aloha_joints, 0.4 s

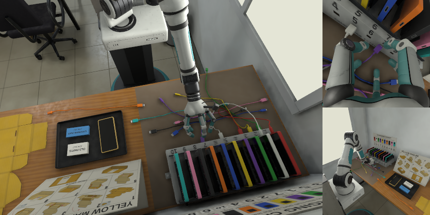R joints -33 40 116 -137 36 -89, 647 263 863, 82 5 -57, -13 -95 -28, 72, tips 0 -41 147, 40 -13 147, 25 34 146, -27 39 142, -45 -17 141. Torso joints 654. Base. Camera 802 66 1599, -38 6 -92, 20 98 -2
[-0.580, 0.705, 2.030, -2.387, 0.631, -1.560, 0.45, 0.000, -0.041, 0.147, 0.040, -0.013, 0.147, 0.025, 0.034, 0.146, -0.027, 0.039, 0.142, -0.045, -0.017, 0.141, 0.654, 0.000, 0.000, 0.000]

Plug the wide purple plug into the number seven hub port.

[-0.616, 0.574, 2.139, -2.318, 0.622, -1.603, 0.46, 0.000, -0.042, 0.147, 0.040, -0.013, 0.147, 0.025, 0.035, 0.146, -0.028, 0.037, 0.147, -0.046, -0.014, 0.147, 0.654, 0.000, 0.000, 0.001]
